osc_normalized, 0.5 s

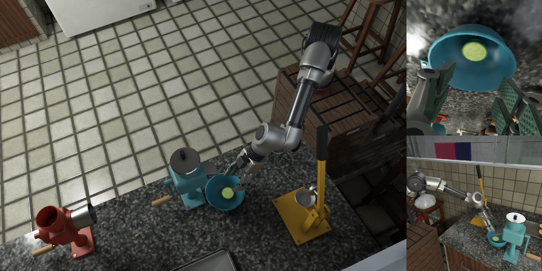R 915 328 134, 56 6 -83, -3 100 5, 61. Camera 1113 771 1220, -13 -53 -84, -92 38 -10

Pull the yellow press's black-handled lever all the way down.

[-0.288, 0.078, 0.664, 0.319, 0.219, 0.100, -0.19]
